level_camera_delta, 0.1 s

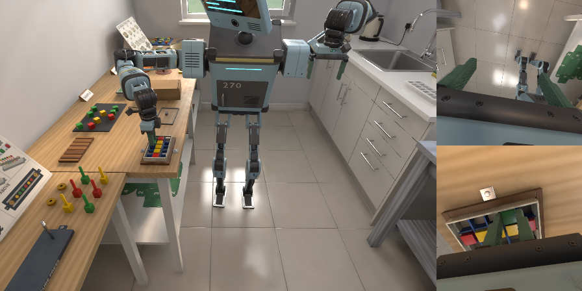R -283 637 879, -2 100 4, 1 -4 100, 24. L 433 375 974, 0 100 0, -100 0 6, 110. Base. Camera 675, 0 60 80, 100 -1 0

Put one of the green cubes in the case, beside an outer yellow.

R500502501498500500498 L500500500 B500500500
